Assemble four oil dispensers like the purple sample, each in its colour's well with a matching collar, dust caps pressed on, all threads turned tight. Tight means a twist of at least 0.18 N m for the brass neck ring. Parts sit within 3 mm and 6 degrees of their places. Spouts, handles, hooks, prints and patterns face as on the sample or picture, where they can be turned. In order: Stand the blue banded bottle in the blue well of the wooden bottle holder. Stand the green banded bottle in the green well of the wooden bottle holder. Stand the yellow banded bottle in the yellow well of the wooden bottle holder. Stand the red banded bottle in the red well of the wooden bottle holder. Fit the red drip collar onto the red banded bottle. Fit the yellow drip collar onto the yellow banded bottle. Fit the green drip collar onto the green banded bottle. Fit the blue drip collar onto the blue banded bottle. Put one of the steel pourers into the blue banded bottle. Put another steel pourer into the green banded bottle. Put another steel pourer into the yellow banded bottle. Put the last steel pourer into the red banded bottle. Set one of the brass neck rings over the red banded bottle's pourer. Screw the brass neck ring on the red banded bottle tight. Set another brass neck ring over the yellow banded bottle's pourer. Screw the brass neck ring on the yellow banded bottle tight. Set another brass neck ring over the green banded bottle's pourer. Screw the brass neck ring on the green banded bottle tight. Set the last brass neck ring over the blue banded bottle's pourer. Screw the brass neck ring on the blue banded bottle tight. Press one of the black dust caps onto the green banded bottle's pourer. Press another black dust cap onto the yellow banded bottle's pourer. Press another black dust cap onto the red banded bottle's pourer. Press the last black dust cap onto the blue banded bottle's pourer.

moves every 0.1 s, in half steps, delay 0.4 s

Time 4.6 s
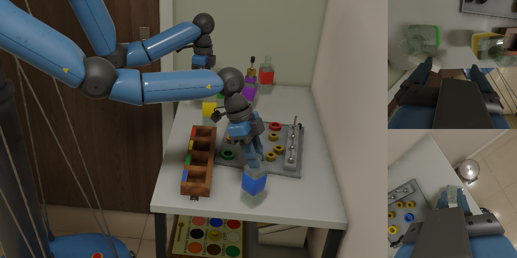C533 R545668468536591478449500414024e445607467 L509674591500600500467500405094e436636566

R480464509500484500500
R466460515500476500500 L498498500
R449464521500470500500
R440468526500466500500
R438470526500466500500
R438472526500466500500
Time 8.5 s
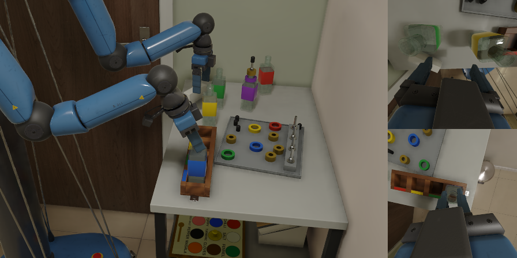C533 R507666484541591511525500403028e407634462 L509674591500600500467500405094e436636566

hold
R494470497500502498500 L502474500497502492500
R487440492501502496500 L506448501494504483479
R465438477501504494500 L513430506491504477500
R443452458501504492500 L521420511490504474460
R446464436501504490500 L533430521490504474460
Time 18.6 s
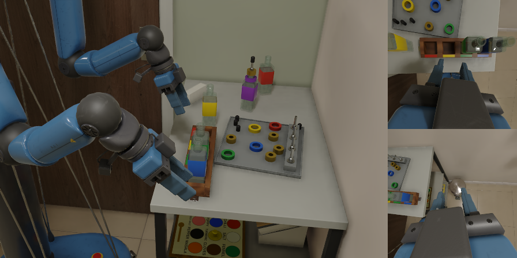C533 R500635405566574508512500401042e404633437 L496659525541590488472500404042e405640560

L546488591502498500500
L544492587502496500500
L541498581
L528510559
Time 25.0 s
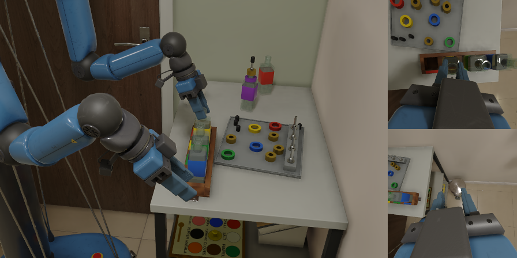C533 R500635405566574508512500401042e404634437 L510664522540591486467500405024e417640555

hold
hold
hold
hold
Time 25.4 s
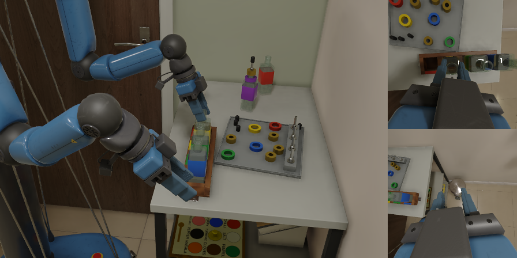C533 R500635405566574508512500401042e404633437 L510665522540591486467500405036e416640555

L502474500497500493500
L506448501494500485500
L512436504493500479500
L519436509491500477500
L532460517491500477500
L541490522493500479500
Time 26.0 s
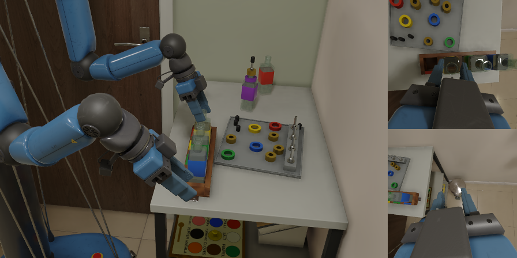C533 R500635405566574508512500401042e404634437 L511663522542590486467500405042e416640556

L539508522494500483500
L530512516495500489500
L517508508
L504502503500500498500
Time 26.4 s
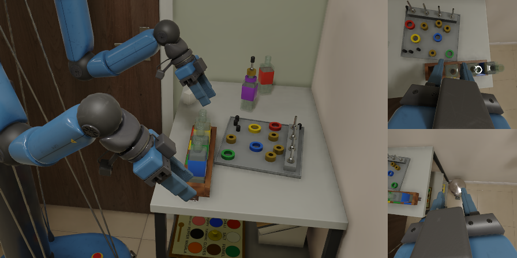C533 R500635405566574508512500401042e404634437 L515651524556580480467500405042e414640556

hold
hold
hold
hold
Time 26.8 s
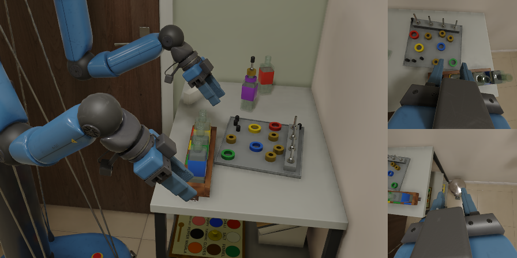C533 R500635405566574508512500401042e404634437 L522653527563575478467499406042e413640557

R500496500 L500496500
R500486500e500486500 L500484500e502486500
R500476500e498474502 L500474500e500472500
R498476500e498474502 L500476500e500474500
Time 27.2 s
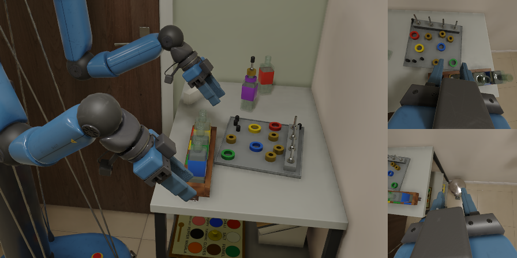C533 R500635405566574508512500401042e404634437 L522653527563574478467500406042e413640557

hold
hold
hold
R502498500
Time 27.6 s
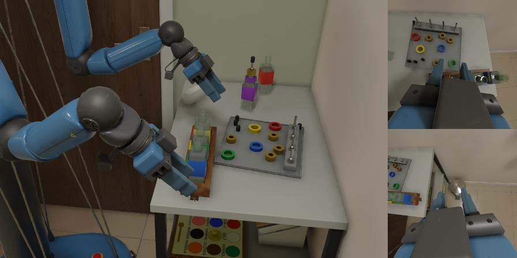C533 R500632405566574508512500401042e404630437 L522649527563574478467500406042e413637557

hold
hold
B501507500
B504519500
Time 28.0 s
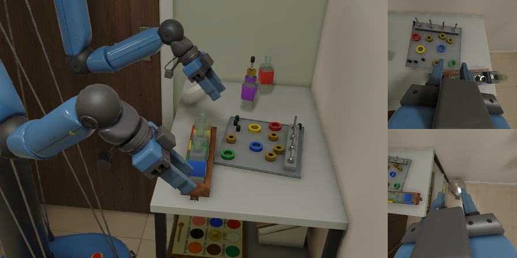C533 R500631405566574508512500401042e404629437 L522649527563574478467500406042e413635557

B507532500
B509543500
B511551500
B512557500
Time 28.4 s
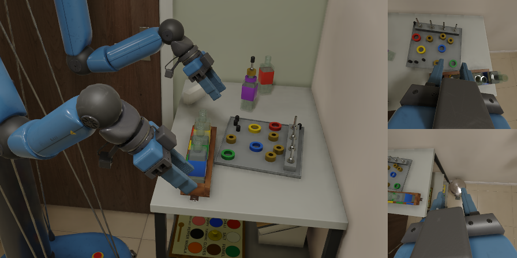C533 R501631406566574508512500401042e404629438 L522648528563574478467500405042e413636558

B512559500
B512558500
B511554500
B510547500
